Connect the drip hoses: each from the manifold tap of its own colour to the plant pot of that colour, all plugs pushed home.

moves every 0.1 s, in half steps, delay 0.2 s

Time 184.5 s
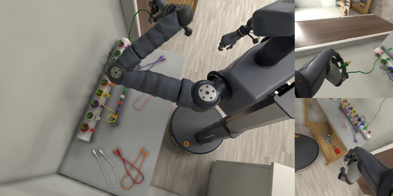C571 R619741418500600500402500478011t518528607i518566608m506544574r490541566l479539560e707650409 L495644398420557516481500402001t518465605i519443607m507455563r490457556l478458551e466638323

hold
hold
hold
hold
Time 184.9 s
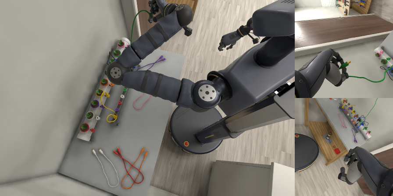C571 R619741418500600500402500478011t518528607i518566608m506544574r490541566l479539560e707650409 L495644398420557516481500402001t518465605i519443607m507455563r490457556l478458551e466638323

L500500500
hold
hold
hold
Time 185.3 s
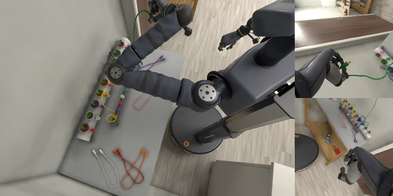C571 R619741418500600500402500478011t518528607i518566608m506544574r490541566l479539560e707650409 L495644398420557516481500402001t518465605i519443607m507455563r490457556l478458551e466638323

hold
hold
hold
hold
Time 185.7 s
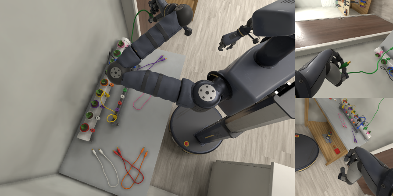C571 R619741418500600500402500478011t518528607i518566608m506544574r490541566l479539560e707650409 L495644398420557516481500402001t518465605i519443607m507455563r490457556l478458551e466638323

hold
hold
hold
hold
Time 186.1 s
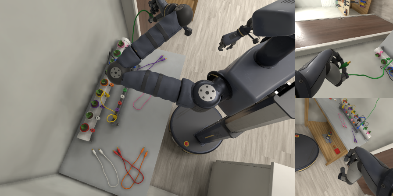C571 R619741418500600500402500478011t518528607i518566608m506544574r490541566l479539560e707650409 L495644398420557516481500402001t518465605i519443607m507455563r490457556l478458551e466638323

hold
hold
hold
hold
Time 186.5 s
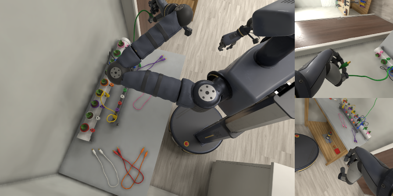C571 R619741418500600500402500478011t518528607i518566608m506544574r490541566l479539560e707650409 L495644398420557516481500402001t518465605i519443607m507455563r490457556l478458551e466638323

hold
hold
hold
hold
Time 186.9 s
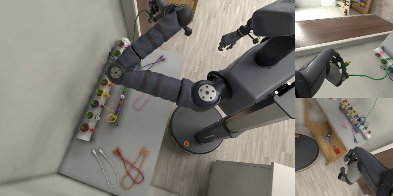C571 R619741418500600500402500478011t518528607i518566608m506544574r490541566l479539560e707650409 L495644398420557516481500402001t518465605i519443607m507455563r490457556l478458551e466638323

hold
hold
hold
hold
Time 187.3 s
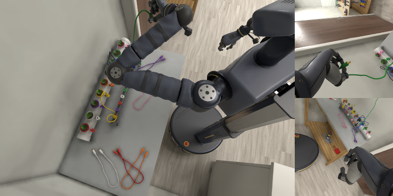C571 R619741418500600500402500478011t518528607i518566608m506544574r490541566l479539560e707650409 L495644398420557516481500402001t518465605i519443607m507455563r490457556l478458551e466638323

hold
hold
hold
hold
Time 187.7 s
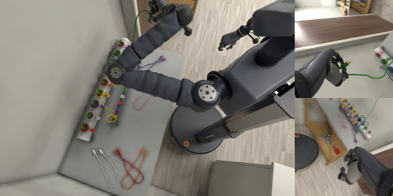C571 R619741418500600500402500478011t518528607i518566608m506544574r490541566l479539560e707650409 L495644398420557516481500402001t518465605i519443607m507455563r490457556l478458551e466638323

hold
hold
hold
hold
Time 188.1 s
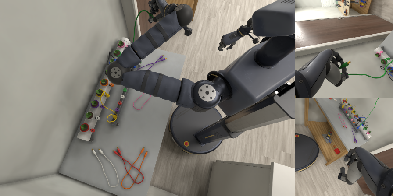C571 R619741418500600500402500478011t518528607i518566608m506544574r490541566l479539560e707650409 L495644398420557516481500402001t518465605i519443607m507455563r490457556l478458551e466638323

hold
hold
hold
hold
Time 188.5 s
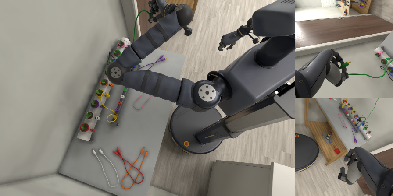C571 R619741418500600500402500478011t518528607i518566608m506544574r490541566l479539560e707650409 L495644398420557516481500402001t518465605i519443607m507455563r490457556l478458551e466638323

hold
hold
hold
hold
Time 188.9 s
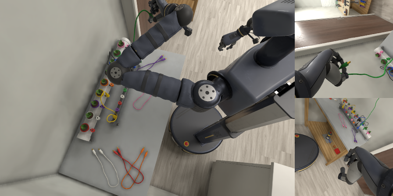C571 R619741418500600500402500478011t518528607i518566608m506544574r490541566l479539560e707650409 L495644398420557516481500402001t518465605i519443607m507455563r490457556l478458551e466638323

hold
hold
hold
hold
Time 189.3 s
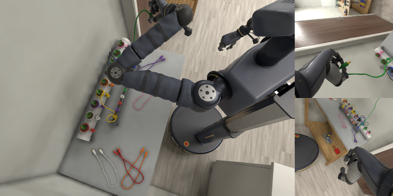C571 R619741418500600500402500478011t518528607i518566608m506544574r490541566l479539560e707650409 L495644398420557516481500402001t518465605i519443607m507455563r490457556l478458551e466638323

hold
hold
hold
L524502503500498500500
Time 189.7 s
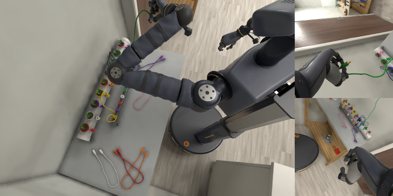C571 R619741418500600500402500478011t518528607i518566608m506544574r490541566l479539560e707650409 L495644398420557516481500402001t518465605i519443607m507455563r490457556l478458551e466638323

L552506508500494500500e522470553
L583510513500490500500e541438577
L601514514500486502500e561418592
L609520516498484502500e580412597
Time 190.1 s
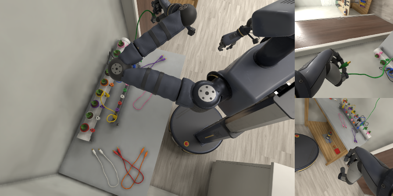C571 R619741418500600501402500478011t518528607i518566608m506544574r490541566l479539560e707650409 L501645399419557514484500401001t518465605i519443607m507455563r490457556l478458551e471632332

L607524516500484500500t503485493i504517487e594418593
L603530512500484500500e603424582
L596538510500486502500e611434574
L590552511500488502500e611456568
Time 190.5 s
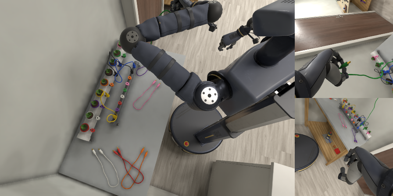C571 R620741418500600500402500478011t518528607i518566608m506544574r490541566l479539560e707650409 L524650402418556504495500400001t519465606i519443607m507455563r490457556l478458551e490615352

L580566511500490502500e608470558
L552586508500490502500e582506553
L522598501500490504500t501483491i503516490e552540548
L492602492500492504500e521554537
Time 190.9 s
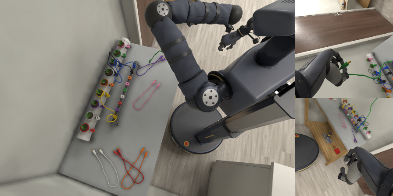C571 R620741418500600500402500478011t518528607i518566608m506544574r490541566l479539560e707650409 L542662404416554497504500400001t520466607i519444606m507455563r490457556l478458551e512609365

L469600485500494504500e499552524
L453592478500496504500
L443584470498498504500
L433576467498498506500
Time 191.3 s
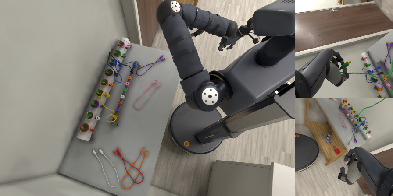C571 R619741418500600500402500478011t518528607i518566608m506544574r490541566l479539560e707650409 L539684402414551491510500401001t519466607i520444606m507455563r490457556l478458551e513620371

L425570463498498506500
L420562461500500508500
L418556459500500508500
L418554457498502508500
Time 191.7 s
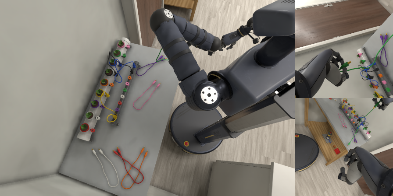C571 R620741418500600500402500478011t518528607i518566608m506544574r490541566l479539560e707650409 L525699395412547490511500401001t519466607i520444606m507455563r490457556l478458551e505628369

L416552455498502508500
L418550453498504508500e443538464
L418550451500504510500t502483490e436546458
L418550447500506510500e422560437
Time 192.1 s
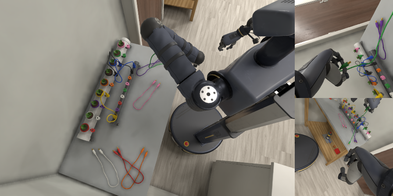C571 R620741418500600500402500478011t518528607i518566608m506544574r490541566l479539560e707650409 L507711386409541491510500400001t519466607i520444606m507455563r490457556l478458551e494634363

Re498500502 L418548445498508510500e402582396
L420546443498510512500e397594360
L418544439500510512500e414584341
L420542439502512512500e436564336
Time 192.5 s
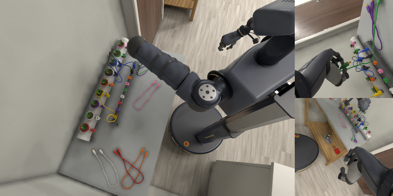C571 R620741418500600500402500478011t518528607i518566608m506544574r490541566l479539560e707650409 L489721375406535495505499400001t519466607i520444606m507455563r490457556l478458551e475651343

L422542439503514514500e456544344
L422546443501514516500e473530357
L424552447501516514500e490524382
L428564461502514512500t502482489i503515491e501530412
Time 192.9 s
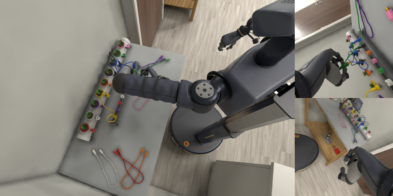C571 R619741418500600500402500478011t518528607i518566608m506544574r490541566l479539560e707650409 L472730362403526503497500400001t519466607i520444606m507455563r490457556l478458551e465661310

L435574474502512510500e510542440
L438562492e510536458
L438542504500504500500e507520466
L442522508e505510472
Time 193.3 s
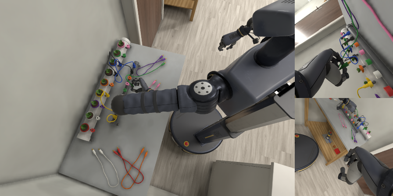C571 R619741418500600501402500478011t518528607i518566608m506544574r490541566l479539560e707650409 L457744354402517512488500401001t519466607i519444606m507455563r490457556l478458551e466669296

L450510508e503502476
L462504505e503502480
L476502505e502502488
L488504502e502504492
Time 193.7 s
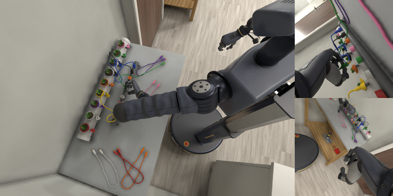C571 R619741418500600500402500478011t518528607i518566608m506544574r490541566l479539560e707650409 L445749356402517513487500401001t519466607i519444606m507455563r490457556l478458551e467670290

L496504502e504508492
Le504508494
L502502498
hold
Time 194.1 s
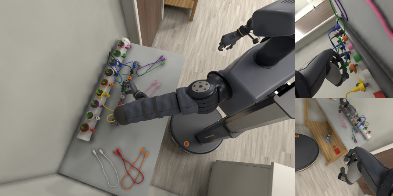C571 R619741418500600500402500478011t518528607i518566608m506544574r490541566l479539560e707650409 L443750356402518513487500401001t519466607i519444606m507455563r490457556l478458551e467671289

hold
hold
L500508500
L500516500t501482488i503515492
